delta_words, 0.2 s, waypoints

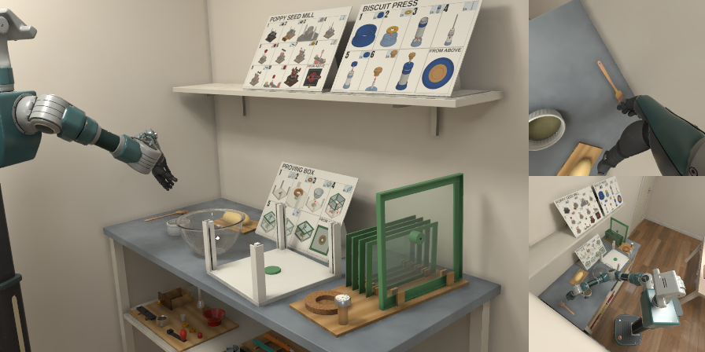R -417 532 2205, 65 75 -10, -43 48 76, 96, tips 15 -10 123, 21 104 125, 4 104 125, -12 105 121, -28 103 103. Base. Camera 710, -1 23 97, 100 5 0

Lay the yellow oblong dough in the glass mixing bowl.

R right 18 down 2 near 7 tipaway 4 cw 8 tipleft 4t500500500i500500501m500499500r500500500l500500500
